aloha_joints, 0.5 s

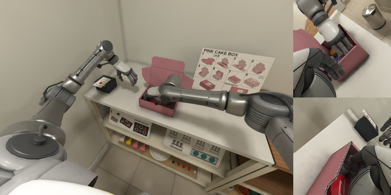R joints 82 15 -87 83 73 -37 -4, 624 218 890, 21 0 -98, -1 100 0, 55, tips 13 14 134, 25 85 136, 7 86 136, -11 79 132. L joints 37 56 -9 89 94 -93 -68, 650 416 981, 21 1 -98, -1 100 0, 76, tips 11 -5 134, 25 -97 136, 7 -97 136, -11 -98 131. Torso joints 729. Base. Head 25 43. Camera 132 38 1432, 66 30 -69, 42 -91 0
[0.652, 0.985, -0.158, 1.551, 1.641, -1.622, -1.193, 0.74, 0.011, -0.005, 0.134, 0.025, -0.097, 0.136, 0.007, -0.097, 0.136, -0.011, -0.098, 0.131, 1.431, 0.260, -1.513, 1.449, 1.279, -0.653, -0.074, 0.53, 0.013, 0.014, 0.134, 0.025, 0.085, 0.136, 0.007, 0.086, 0.136, -0.011, 0.079, 0.132, 0.729, 0.000, 0.000, 0.000, 0.428, 0.754]

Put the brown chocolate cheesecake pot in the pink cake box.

[0.647, 0.982, -0.161, 1.550, 1.636, -1.617, -1.197, 0.74, 0.011, -0.004, 0.134, 0.025, -0.097, 0.136, 0.007, -0.097, 0.136, -0.011, -0.099, 0.131, 1.495, 0.388, -1.447, 1.612, 1.326, -0.733, -0.041, 0.64, 0.012, 0.008, 0.134, 0.025, 0.093, 0.136, 0.007, 0.093, 0.136, -0.011, 0.093, 0.132, 0.734, 0.000, 0.000, 0.000, 0.426, 0.755]
